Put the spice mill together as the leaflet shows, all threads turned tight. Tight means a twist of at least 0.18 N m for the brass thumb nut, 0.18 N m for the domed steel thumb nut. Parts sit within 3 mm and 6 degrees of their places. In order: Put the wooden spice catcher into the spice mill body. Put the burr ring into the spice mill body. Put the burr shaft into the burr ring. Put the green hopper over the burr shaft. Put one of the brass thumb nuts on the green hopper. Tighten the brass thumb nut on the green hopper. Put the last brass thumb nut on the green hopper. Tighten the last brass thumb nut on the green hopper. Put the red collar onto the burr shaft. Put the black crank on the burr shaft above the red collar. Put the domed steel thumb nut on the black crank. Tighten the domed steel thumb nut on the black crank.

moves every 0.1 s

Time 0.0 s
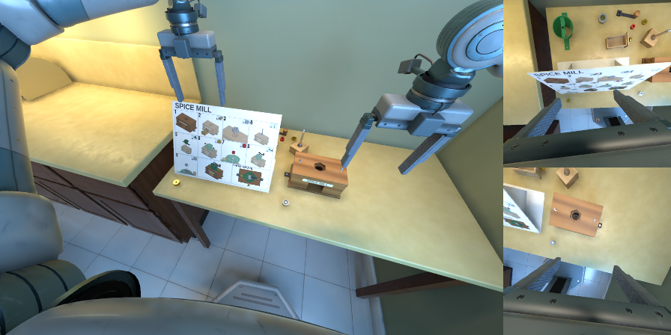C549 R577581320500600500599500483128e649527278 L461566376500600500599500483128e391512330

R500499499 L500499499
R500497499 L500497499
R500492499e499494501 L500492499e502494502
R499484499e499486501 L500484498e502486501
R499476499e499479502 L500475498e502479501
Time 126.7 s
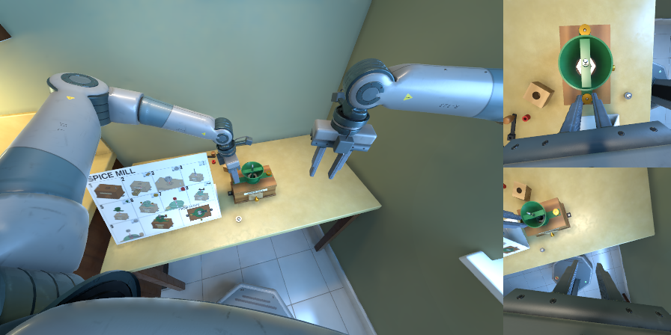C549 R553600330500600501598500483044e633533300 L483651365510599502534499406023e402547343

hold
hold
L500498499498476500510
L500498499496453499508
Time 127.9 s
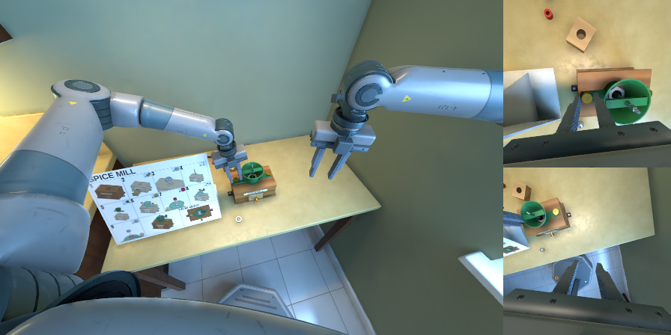C549 R553601330500600500598500483044e633533300 L483652365509600502589491544031e401552343

L500499499494429498500
L500499499493429498500e501505501
L499499499493428498500
L500499500493428498500
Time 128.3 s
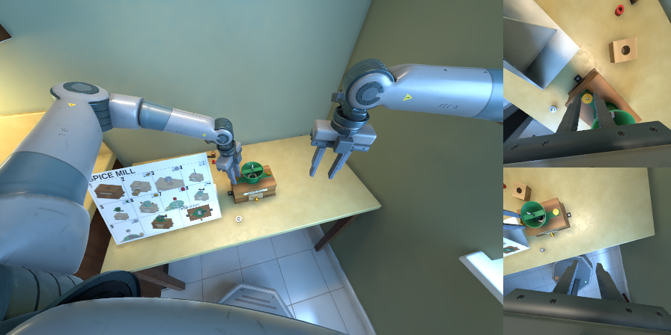C549 R553601330500600501598500483044e633533300 L483651365510600502527495596031e400552343

L500499499493428499500
L500499499493429499500e500506500
L500499499494429499500
L499499499494428499500
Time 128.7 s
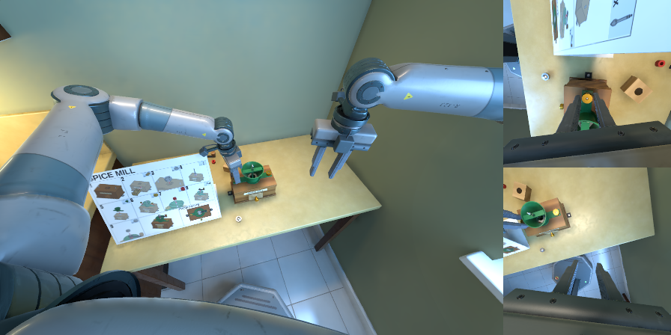C549 R553601331500600501598500483044e633533300 L483651365509600502446503584031e400554342

L500500498494428498500e498507499
L500499499494428498500
L500499499494429498500
L500499499493429498500e501506500
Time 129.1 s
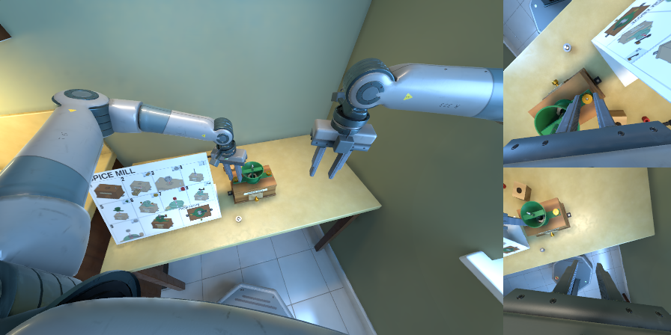C549 R553601330500600501598500483044e633533300 L483651365510600503402509515031e399556342

L500499499493428498500
L500499499493428499500
L500499499493428499500
L500499499494432499500e501507500
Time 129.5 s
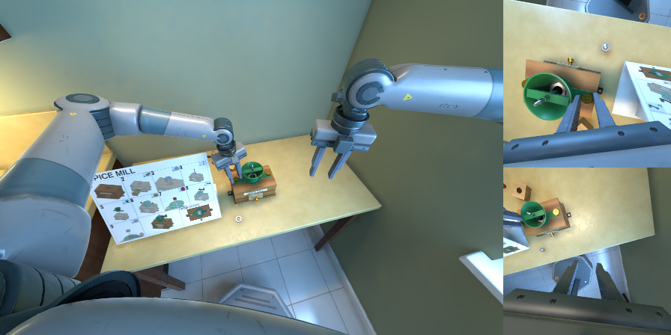C549 R553601330500600501598500483044e633533300 L483651365509600502424509436031e398559342

L500499498496452499500
L500499498498474499500
hold
hold
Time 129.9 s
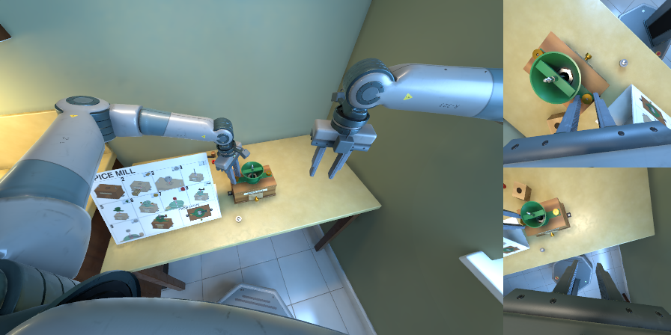C549 R553601330500600500598500483044e633533300 L483651365510600503458506410031e398560341

hold
hold
L500499499502524501469
L500499499504547501500e504496502
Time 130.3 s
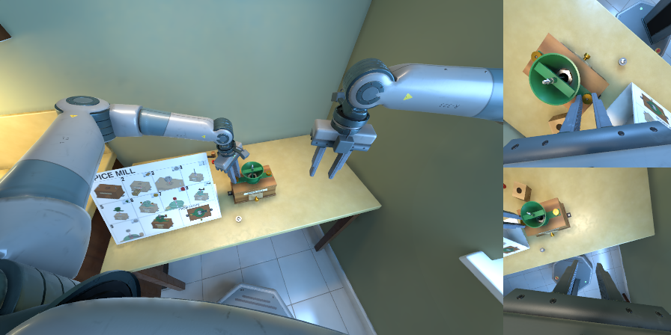C549 R553601330500600500598500483044e633533300 L483651365509600502447507416024e398560341

L500499499506565502500
L500499499507569501500
L500499499507571501500e503492502
L500499499507571501500
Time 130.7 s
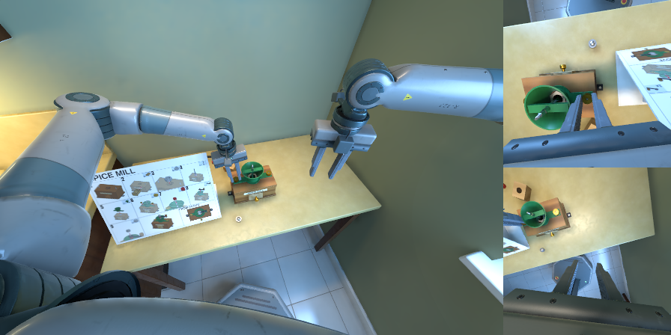C549 R553601330500600501598500483044e633533300 L483651365509600502402510481023e398558342

L500499499507571501500
L500499499507571501500
L500499499507571501500e504493502
L500499499507571501500
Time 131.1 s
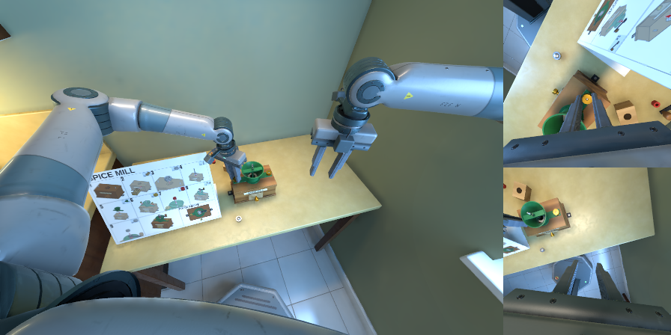C549 R553600330500600500598500483044e633532300 L483651365510600502420507560023e399555342

L501499499507571502500
L501499499507571502500
L501499499507571502500e504494502
L501498499507571501500
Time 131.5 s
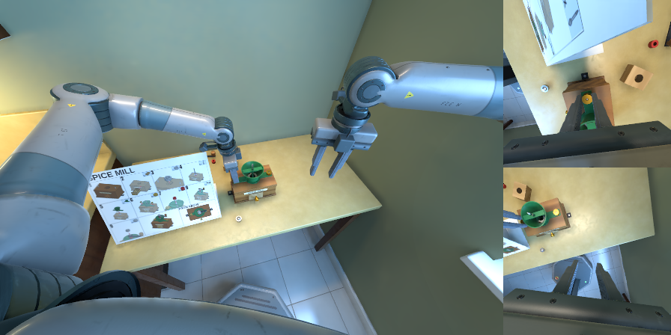C549 R553600330500600500598500483044e633532300 L483651365509600502491499600023e400553342

L501498499507571501500
L501498499507571501500
L501498498507572501500e504494501
L501498498507572501500
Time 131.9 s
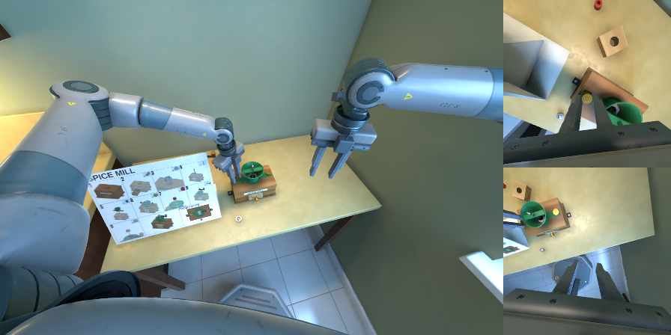C549 R553601330500600500598500483044e633533300 L483651365509600502567492574026e400552343

L500499499507572501500
L500499499507572501500
L500499500507568501500e503498501
L500499500505549501500
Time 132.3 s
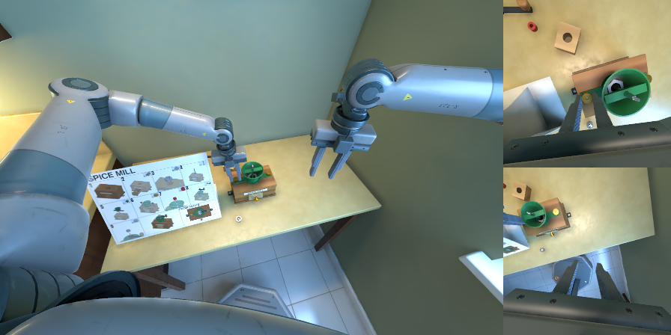C549 R553601331500600501598500483044e633533300 L483651365510600502600490502025e401550343

hold
hold
L500500500501502500500
hold
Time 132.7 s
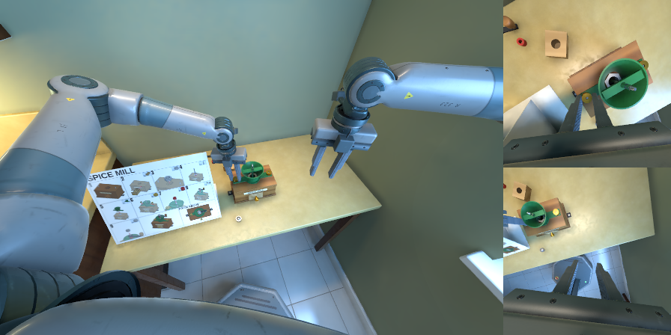C549 R553600331500600501598500483044e633532300 L483651365509600502599491487025e401549343

hold
hold
L500500500502517500500
L500500500503532500500
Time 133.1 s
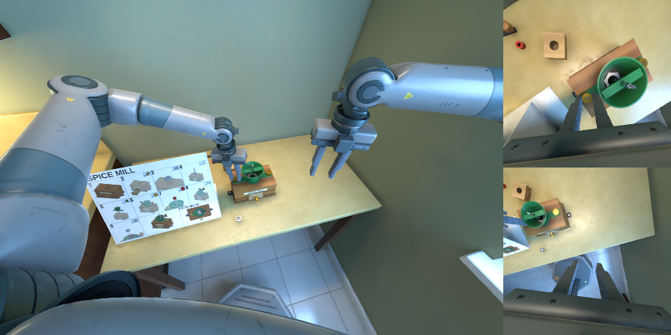C549 R553600331500600501598500483044e633532300 L483651365509600502597492478025e401549343

L501500500503531500500
L501500500502518500500
hold
hold
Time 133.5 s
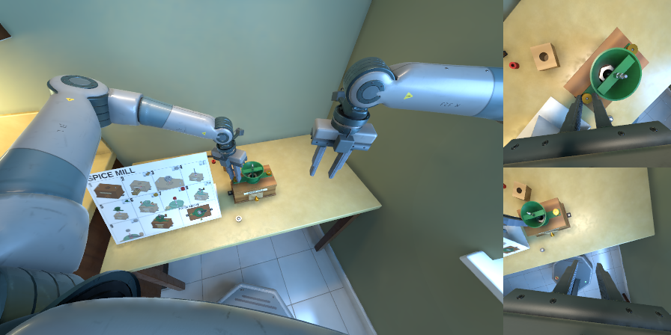C549 R553600331500600501598500483044e633532300 L483651365509600502590492457023e401549343

hold
L500500499500500500510
L500500499500500500508
L500497499
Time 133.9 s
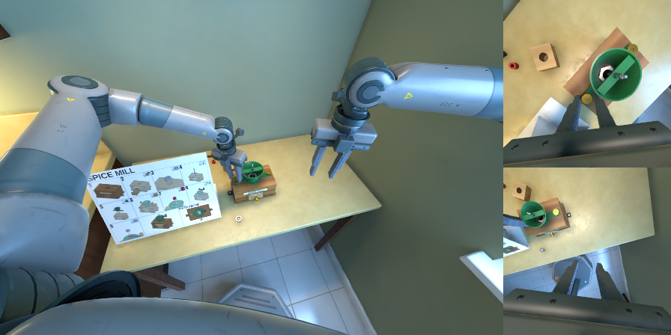C549 R553600331500600500598500483044e633532300 L483651365509600502590492457031e401549343

L498486498e498490499
L496473497e495483497
L494463497e491478495
L492460500500499500500e491477494
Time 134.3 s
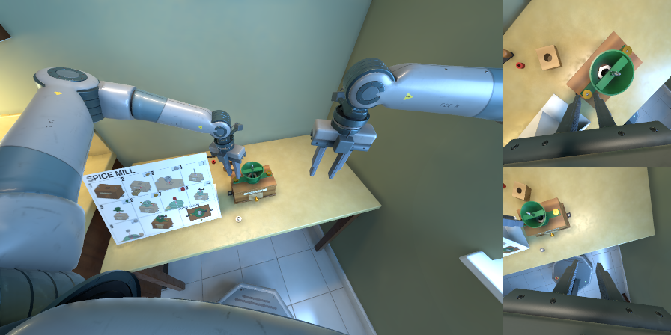C549 R553601330500600500598500483044e633533300 L481643365510600502590492457031e399545342

L484471515500495501500
L475486532499491502500
L468502545498487502500
L464510551498485502500
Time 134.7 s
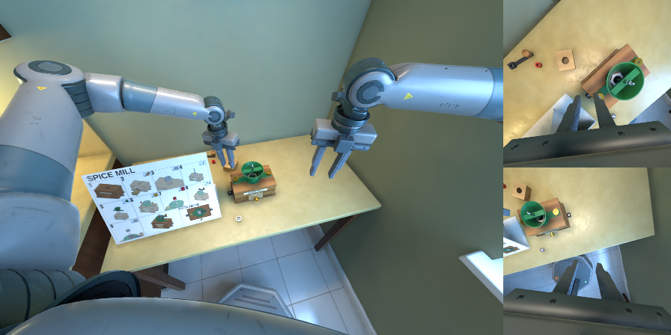C549 R553600331500600501598500483044e633533300 L473638376508600502594493467031e396541340

L463515552498484503500
L463515552499484503500
L464517551499484503500
L464520550500485503500
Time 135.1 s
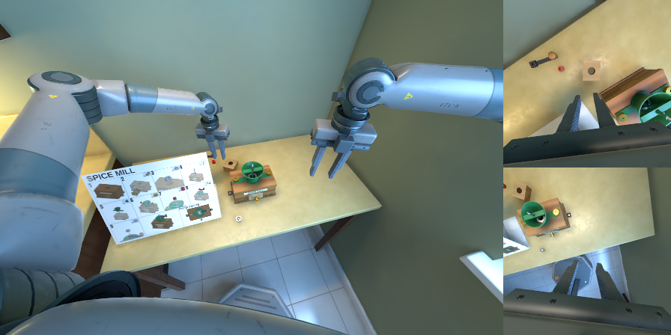C549 R553600330500600501598500483044e633532300 L461644393504600500599496486031e396546341

L466528547500486503500e518522509
L470536544500487503500e525526510
Re500503501 L474545538500488502500
L477549533501490502500
